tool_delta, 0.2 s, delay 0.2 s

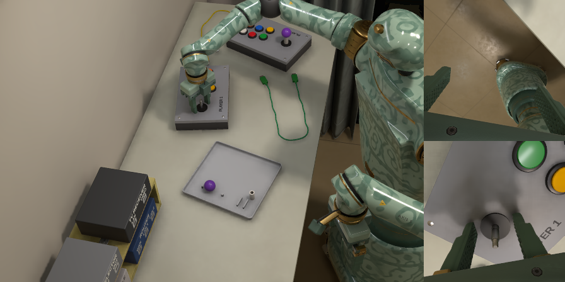R -146 1363 1357, 0 100 0, 73 1 69, 48. L 206 1158 690, 0 100 0, -26 0 97, 110. Base. Camera 1426, -6 75 66, 100 8 0

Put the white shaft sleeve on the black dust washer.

R496499446 L500500500
